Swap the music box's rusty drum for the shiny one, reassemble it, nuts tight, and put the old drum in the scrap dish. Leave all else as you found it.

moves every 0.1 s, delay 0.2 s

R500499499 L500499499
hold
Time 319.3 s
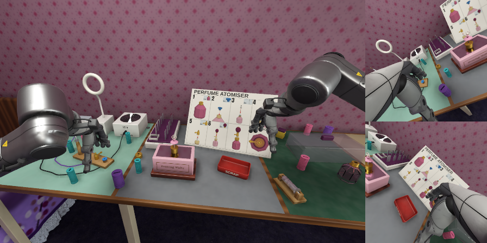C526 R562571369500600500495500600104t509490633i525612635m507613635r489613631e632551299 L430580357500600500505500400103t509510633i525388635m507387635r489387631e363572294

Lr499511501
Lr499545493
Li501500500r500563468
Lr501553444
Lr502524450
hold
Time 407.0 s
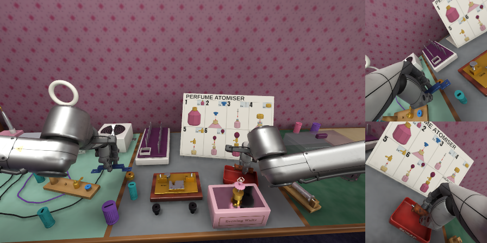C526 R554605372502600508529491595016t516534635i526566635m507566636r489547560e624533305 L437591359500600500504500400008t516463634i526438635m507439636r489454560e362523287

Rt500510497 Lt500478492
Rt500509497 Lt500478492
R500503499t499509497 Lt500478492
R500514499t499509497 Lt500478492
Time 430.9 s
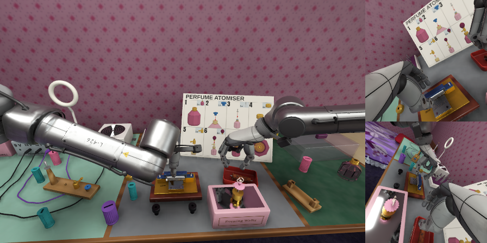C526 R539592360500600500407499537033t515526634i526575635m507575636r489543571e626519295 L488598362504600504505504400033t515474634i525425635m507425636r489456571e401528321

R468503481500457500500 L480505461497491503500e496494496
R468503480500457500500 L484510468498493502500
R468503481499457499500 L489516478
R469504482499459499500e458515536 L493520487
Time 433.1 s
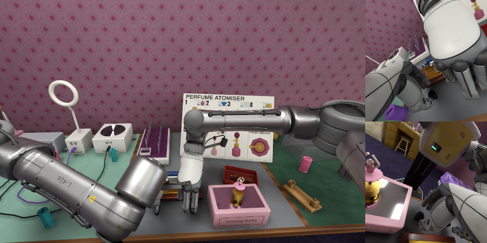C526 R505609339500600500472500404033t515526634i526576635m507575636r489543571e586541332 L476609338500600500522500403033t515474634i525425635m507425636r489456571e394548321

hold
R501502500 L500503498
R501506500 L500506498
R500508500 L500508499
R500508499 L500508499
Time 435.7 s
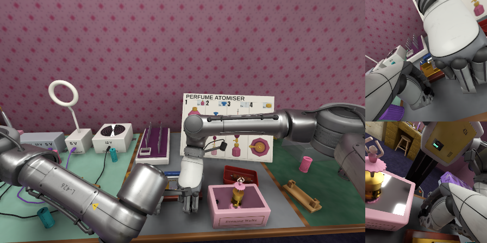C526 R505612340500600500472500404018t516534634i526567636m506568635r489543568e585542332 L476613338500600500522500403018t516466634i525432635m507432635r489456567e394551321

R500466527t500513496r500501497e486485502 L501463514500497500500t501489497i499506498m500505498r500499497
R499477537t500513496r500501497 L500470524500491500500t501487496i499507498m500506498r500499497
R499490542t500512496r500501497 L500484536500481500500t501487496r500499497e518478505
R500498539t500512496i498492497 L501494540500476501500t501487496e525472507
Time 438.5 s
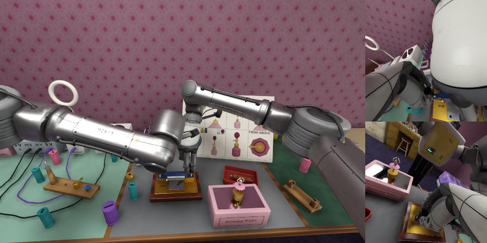C526 R505597366500600500472500404017t516533634i526566635m507567635r489547560e573546335 L476597364500600500556500417017t516466634i525432636m506433634r488454560e405531323

R500503498t498513496 L499504499t499488496
R500503498t498513496 L500504499t499488496
R500504499t498513496 L500504499t499488497
R500504499t498513496 L500503499t499488497
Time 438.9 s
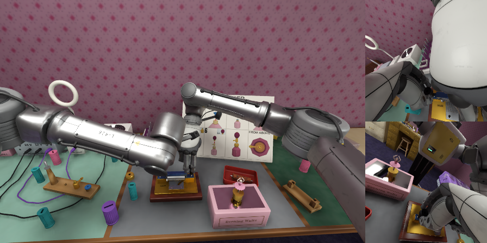C526 R505599366500600500472500404017t516533634i526566635m507567635r489547560e573548335 L476599364500600500556500417017t516466634i525432636m506433634r488454560e405532324

R500503499t498513496 L500502499t499488497
Rt498513496 Lt499486496m501504499
Rt498513496 Lt499487496
Rt498513496 Lt499487496
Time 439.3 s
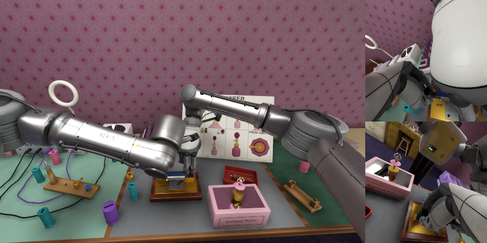C526 R505600366500600500472500404017t516533634i526566635m507567635r489547560e573549336 L476600365500600500556500417017t516467634i525433635m506433634r488454560e405533324

Rt498513496 Lt499487496
R500500499500506500500t498513496 L500501499500506500500t499487496
R500501499500515500500t498513496 L500501499500515500500t499487496
R500501499500530500500t498513496 L500501500500530500500t499487496e473502489
R500501499500545500500t498513496m499496499 L500502500499545500500t499487496
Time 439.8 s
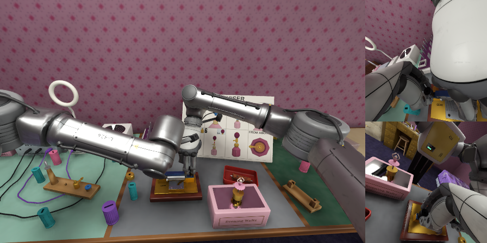C526 R505600366500600500466500406017t516533634i526566635m507567635r489547560e574549335 L476600365500600500551500414017t516467634i525433635m507433635r488454560e404533324

R500501499500554500500t498513496e549494483 L500501499499554500500t499487496
R500501500500557501500t498513496 L500501499500557499500t499486496e457505475
R501500500501557501500t498513496 L500501499500557499500t499487496
R501501500501556501500t498513497 L500501499500556499500t499487496
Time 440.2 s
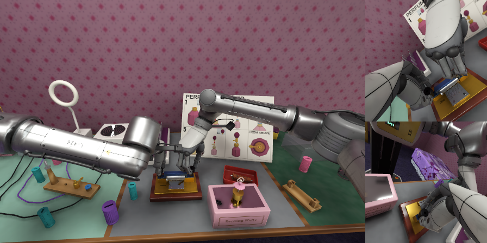C526 R505600366501600500416501445017t516533634i526566635m506567635r489547560e589547331 L476600365499600499489499401017t516467634i525433635m507433635r488454560e391534318

R501501500501551502500t498513497e525471481 L500502499499552498500t498487496e490484488
R501500500501545502500t498513497 L500501500499546498500t498487496
R501500499501541502500t498513496e508480490 L500501500500541499500t498487497
R500501499500540501500t498513496 L500501500500539499500t498487497e511497507
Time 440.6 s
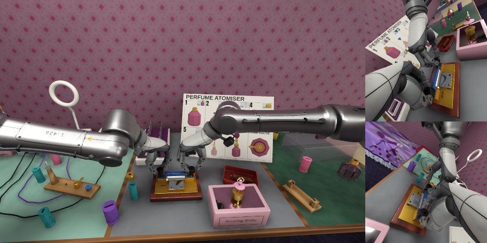C526 R505601367501600500402501518017t516533634i527566635m506567635r489547560e604537323 L476601365499600499423499436017t516466633i525433635m507433635r488454560e380531310

R500501499500539501500t498513496 L501501500500539500500t498487497
R500501500501540501500t498512496 L501501500500540500500t498488496
R499501500501547500500t498512496 L501501499499546500500t498487496
R499500500500553500500t498512496e472506518 L501501499499553500500t498487496e532534527
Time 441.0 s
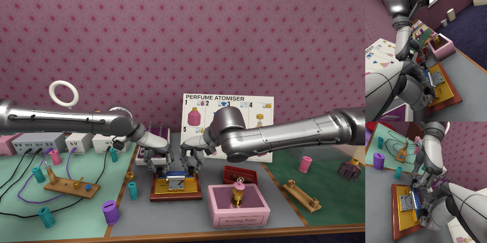C526 R505600366500600499427500568017t516534634i526566635m506567635r489547560e606533320 L476601365499600501401499488017t516467634i525433635m507433635r488454560e383529312

R500500500500556500500t498513496 L501500499499556500500t498487496
R500500499501556500500t498514496e453497522 L501500499499557500500t498487496e551519528
R500500499501557499500t498514496 L501501499499557501500t498487496
R500500499501552498500t498514496 L501500499499551501500t498487496e553507520
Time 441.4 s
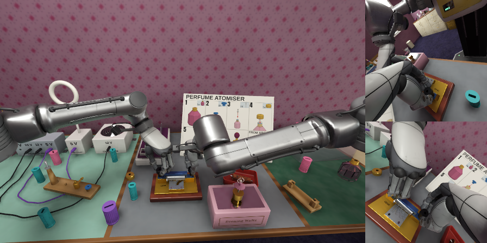C526 R505601366499600499494501600017t516533634i526566635m506567635r489547560e598536326 L476601365500600501419500559017t516467634i525433635m507433635r488454560e394541321

R500500499500532498500t498514496 L501500499499531501500t498487496
Rt498514496 L501500498500512502500t498487496
Rt497513496 L501500498t498487497
Rt497513496 Lt498487496
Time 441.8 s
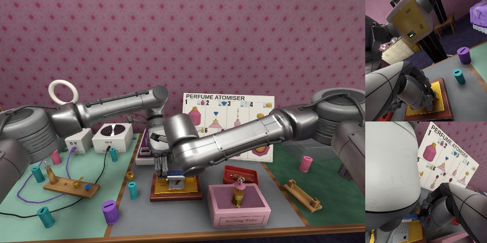C526 R505600366499600500550500587017t516533634i526565635m506567635r489547560e580535332 L476600365501600499465501594017t516467634i525433635m507433635r488454560e412544328

Rt498509498i499495499m500497499 L501500499500499501500t499491498i500504499m500503499
R501498499500497500500t499503500i500499500m500499500 L500498499500497500500t500497500i500501500m500501500
R501497499500490500500t500499500i500501500m500501500e509496497 L500497498500490500500t500501500i500499500m500499500
R500498500500472500500 L500497498500472501500
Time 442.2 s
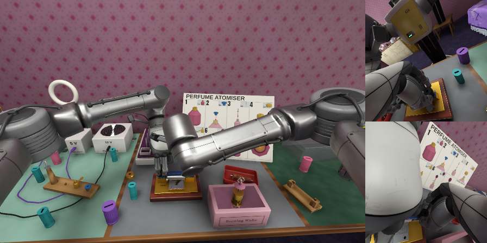C526 R505600366500600500549500587018t516533634i526566635m506567635r489547560e580535332 L477600365500600500465500594018t516467634i526433635m507433635r488454560e413544328

R500498499500455500500i500501500m500501500 L500498499500454501500t500500499m500499499
R501499498501447501500t500500499i500501500m500501500e549506481 L500499499500446500500t500500499i500499500m500498500e454491480
R501499499501445501500t500497500i500503500m500504500 L499499499501445500500t500502499i500496500m500496500
R501499499500444501500t499495500i500507500m500506500r500498504 L499498499501444499500t499505500i500494500m500495501r500501503
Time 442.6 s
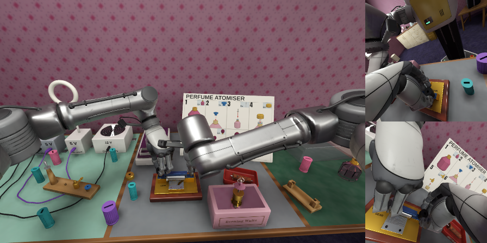C526 R505600366501600499505501600021t515531634i526567636m506568635r489547560e589535329 L477600365499600500427499568021t515469634i526432636m507432634r488454560e403543325

R501498499500446501500i499506500r500499505 L499498499501446499500m500495501r500501506e467472474
R501498500501452502500t500498500r500499506 L499498499501452499500t500502501
R501498500500458502500r500499506e505480492 L500498499501458499500r501501506e492461482
R501498500500461501500i500501500r500499505 L500499499501461499500r501501505
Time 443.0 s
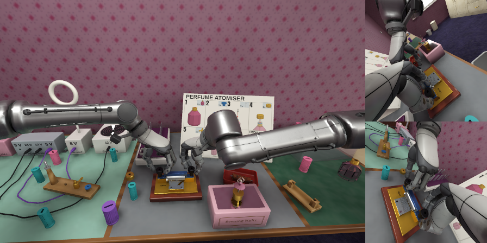C526 R505600366501600500434501575031t515526634i526574635m506574635r489546564e605535321 L476600365498600499400498497031t515474634i526426636m507426635r488455565e386534314

R500497501500464501500r500498504 L500499498501464499500r501501504e499482492
R500498501500465501500e489499507 L501499497501465499500r500501502e490512497
R499499500500463500500 L500500498501463500500e488534504
R498499499500456500500r500500501 L499500499501455500500
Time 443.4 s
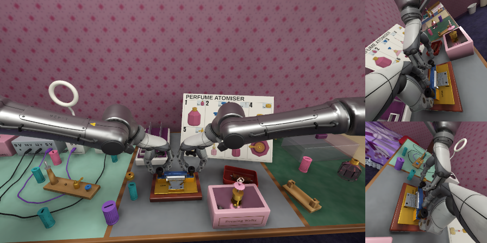C526 R505600366500600500404500529032t515526634i526575635m506574635r489544570e605528319 L476600365499600499416499445032t515473634i526426636m507425636r490456571e384520309

R499499498500449500500 L500499500501449500500
R500499498500445500500e462532525 L502498500502446500500
R500499498500444499500 L502498499501445501500
R500499499499444499500e445517523 L501498499501444501500e547496526
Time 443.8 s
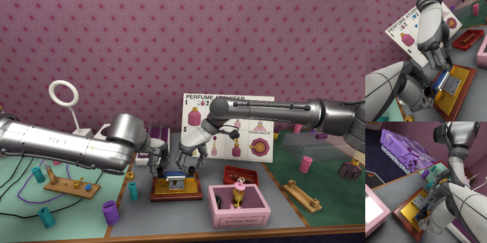C526 R505600366499600501407500464032t515526634i526575635m506574635r489543571e599537325 L476600364500600499468499405032t515473634i526426636m507425636r489457571e383531311

R500500499499448499500 L500499499501448501500e550488522
R500500499500460499500 L500500499501461502500
R500501498500474498500 L500499498500474502500
R500500498500487498500 L501499498500487502500
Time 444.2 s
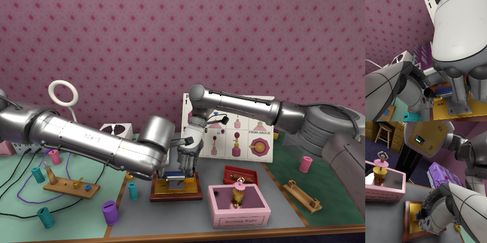C526 R505600366498600500457499410032t515526634i526575635m506574635r489543572e580544333 L476600364501600500541499409031t515473634i526426636m507425636r489457571e399529320

L500499499500496501500
hold
L500499499
Rt500501501i500498500m501498500 Lt500497500i500503500m500503500
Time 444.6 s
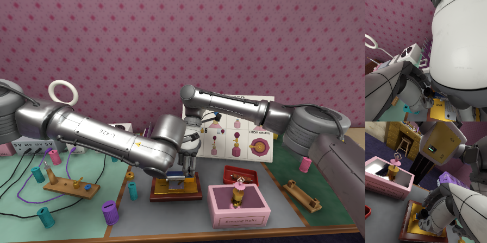C526 R505600366499600500473499404032t515526634i526575635m506574635r489543572e573545335 L476600364500600500556500417031t515473634i526426636m507425636r489457571e406528323

Rt501504501i500495500m501495500 Lt501495500i500506500m500506500
Rt501508500i500495500m500495500 Lt501495500
Rt501506500i500495500m500495500 Lt501495500i500506500m500506500
Rt501505500i500495500m500495500 Lt501496500i500505500m500505500
Rt500502500i500499500m500499500 Lt500498499i500502499m500502499
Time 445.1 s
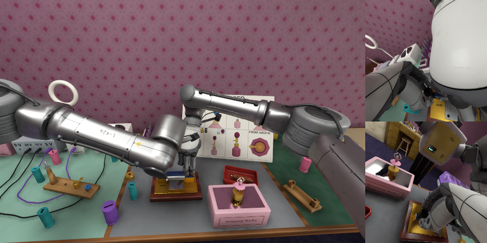C526 R505600366499600500472500404024t515530635i526571636m507570635r489543572e573545335 L476600364500600500556500417022t515469634i526430636m507430636r489457571e406528323

Rt501507498i499498499m500498499r500500498 Lt501492498i499503499m499504498r500500499
Rt501513496i499496498m499496497r500500497 Lt501487496i499505498m499506497r500500497
R501499499500502500500t501514495i499494498m499494497r500500497 L500499499500502500500t501486496i499506498
R500499499500509500500t501515495i499493498m500493497r500500497 L500499499500508500500t501486496i499507498m500508497r500500497e494500498
R500499498500519500500t501514496m500494498r500500497 L500499499500518500500t501486496r500500497
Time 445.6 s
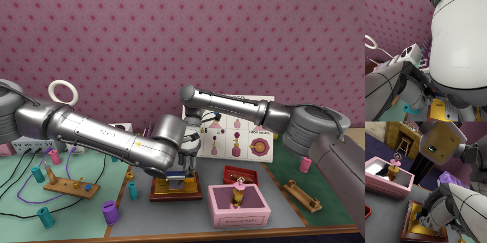C526 R505600366500600500472500404019t516533634i525568635m507568635r489544570e573545335 L476600364500600500556500417018t516467634i526433635m507432635r489457570e406528323

R501499498501535500500t501514496r500500497e531495492 L500499499500535500500t501486496m500507497r500500497e469504488
R501499498501548500500t501514496i499493498r500500497 L499499499500549500500t501486496r500500497
R501499499500555501500t501514496r500501497e548487482 L499499499500555499500t501486496r500499497e455508477
R500499499500556501500t501514496r500501497 L499499499500556499500t501486496r500499497
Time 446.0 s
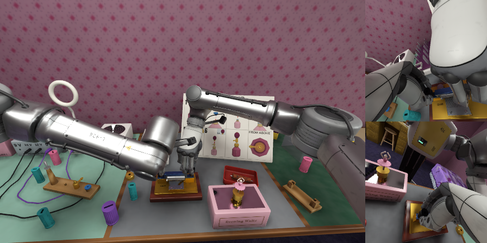C526 R505601366500600500447500415017t516534634i525567635m506566634r489544566e580544333 L477601364499600499531500405017t516467634i526435635m507433635r489457566e400528320

R500499499500555501500t501514496r500501497 L499499499500555499500t501486496r500499497e468499478
R501499499500554501500t500514496r500501498 L499499499500553499500t501486496r500499498
R501499499501547502500t500514496r500501498e515459481 L499499499500547499500t501486496e496481490
R500499499501540502500t500514496r500502499 L499499500499540498500t500486496r500498499
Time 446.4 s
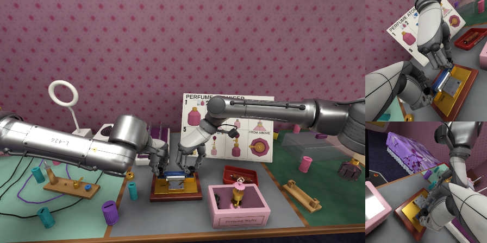C526 R505601366501600500402501478017t516534634i526567635m506566634r489545562e598536325 L476601364498600499454499411017t516467634i526435635m507433635r489455562e383529311

R500499498501537501500t500514496e503479491 L499499501499536499500t500486496
R500499498500537500500t500514496e507506497 L500499501500537499500t500487496e504517510
R499499498500539501500t500514496 L501499501500539500500t500487496e499547515
R499499499500542501500t500513496 L500499500499542500500t500486496
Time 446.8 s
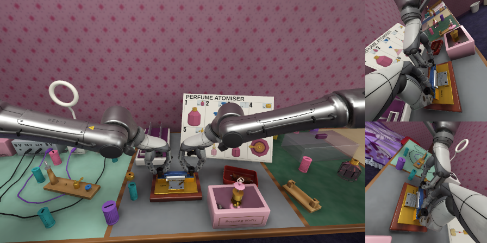C526 R505601366501600500408501539017t516534634i526568635m506566635r489547560e603522319 L476601365499600500411499454017t516466634i526434635m507433635r489453560e384522309

R499499499501547500500t500513496 L500499499499547499500t500486496
R499499500501553500500t500514496e474508518 L501498499499553499500t500486496
R499499500501556500500t500514496 L501498499499556500500t500486496
R499498500500556500500t500514496m500496499e452496521 L502499499499557500500t500486496
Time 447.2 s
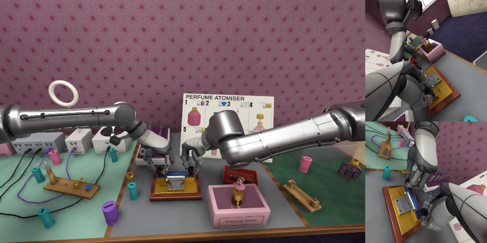C526 R505601366500600499446500584017t516534634i526568635m506566635r489547560e603529321 L476601365499600501401499513017t516467634i526434635m507433635r489453560e386538315

R499498500500556499500t500515496 L502499498499557501500t500486496e557508525
R499498499500552498500t500515496 L502498498499552501500t500486496
R499498499500532498500t500515496 L502498498499532501500t500486496
R499498499500512499500t500515495 L502498498499512501500t500486496e517500505
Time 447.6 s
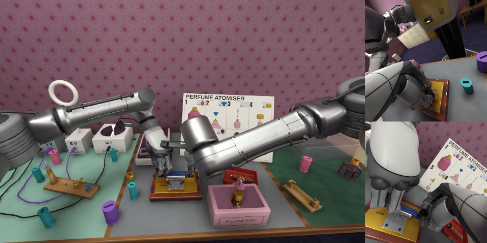C526 R505601366498600500524501597017t516533634i526566635m506565635r489547560e586527328 L476601365501600501441500581017t516467634i526434635m507433635r489453560e404546326

Rt500515495 Lt500486496
Rt500515495 Lt500486496
Rt500510497i499496499m500497499 Lt500490498i499504499m500504499
R500497500500497499500t500503500i500499500m500499500 L502497498500497500500t500497500i500501500m500501500
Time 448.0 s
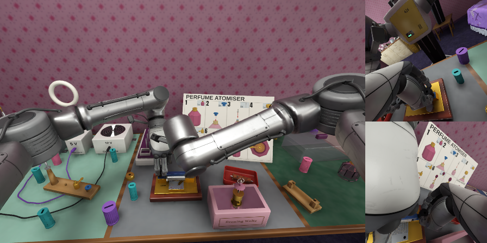C526 R505601366499600500550500587017t516533634i526567635m506566635r489547560e578527331 L476601365500600500466500594017t516467634i526434635m507433635r489453560e412546328

R500497500500490499500t500499500i500501500m500501500 L502497498500490500500t500501500i500499500m500499500
R500497500500472500500 L501497498500472500500e478496492
R500498499500455500500i500501500m500501500e540506487 L501498498500454500500t500500499m500499499
R501499498500446500500t500500499i500502500m500501500 L500498498500446500500t500500499i500499500
